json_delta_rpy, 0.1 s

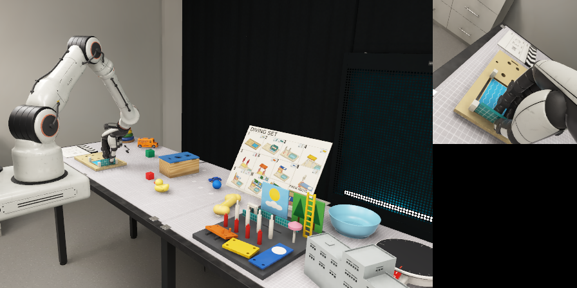R 515 415 50, -5 6 -100, -3 100 6, 1, tips 21 54 176, 33 77 177, 9 76 177, -15 61 79, -31 59 72. Base. Camera -280 -1204 587, 67 70 -25, 73 -68 3

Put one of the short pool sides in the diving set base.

{"arm": {"position": {"x": -0.2, "y": 0.3, "z": -0.8}, "rotation": {"roll": 0.2, "pitch": -0.3, "yaw": 0.0}, "grip": 0.00}}
